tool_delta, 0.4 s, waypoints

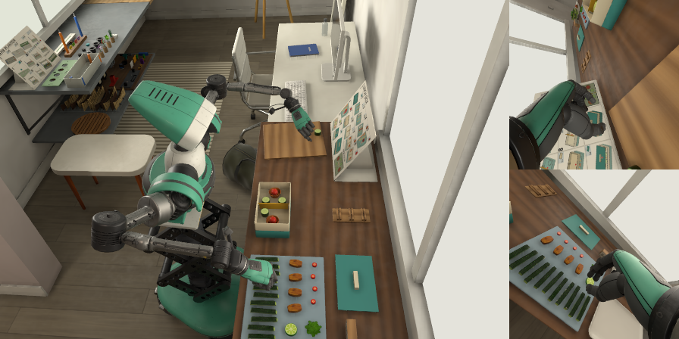R -57 1158 699, 0 100 0, 100 0 9, 11, tips 15 33 125, 24 60 125, 6 60 125, -10 40 66, -21 39 60. L 170 1245 1523, 53 85 2, -7 2 100, 30, tips 15 -16 125, 15 -78 126, 6 -44 74, -10 -40 66, -21 -39 59. Base. Camera 2214, -5 69 72, 100 7 0

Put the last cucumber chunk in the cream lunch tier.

R500500500500500500501t500500500r500500500l500500499 L456619549479498466501t500500500i500500500m500500500r500500500l499500499 B500500500
